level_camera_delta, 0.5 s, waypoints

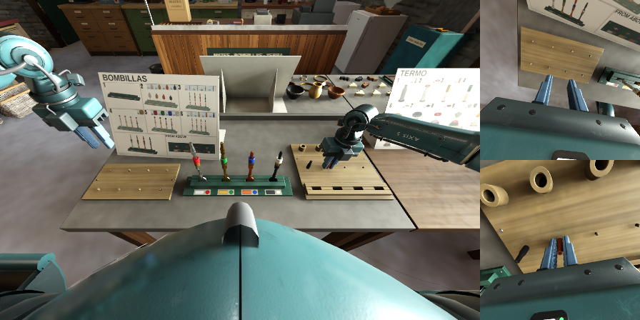R 329 469 369, 0 100 0, 100 0 0, 12. L -377 303 315, 0 100 0, 100 0 0, 30. Base. Head 0 50. Camera 493, 0 77 64, 100 0 0

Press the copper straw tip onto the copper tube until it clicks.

R482441495500502500488 L500500500500499500500 B500500500
